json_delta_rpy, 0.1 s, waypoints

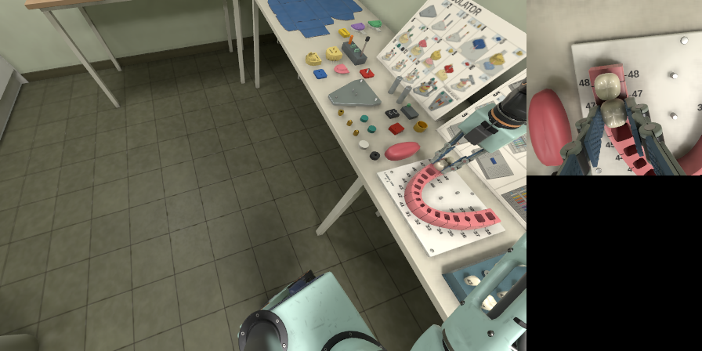R 595 230 72, -1 0 -100, -6 -100 0, 29. Base. Camera -48 192 614, 24 43 -87, 87 -49 0

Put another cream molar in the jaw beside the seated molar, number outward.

{"arm": {"position": {"x": 0.0, "y": 0.0, "z": -1.0}, "rotation": {"roll": -0.2, "pitch": -0.2, "yaw": 0.0}, "grip": 0.27}, "base": {"forward": 0.0, "left": -0.2, "turn_left": 0.0}}
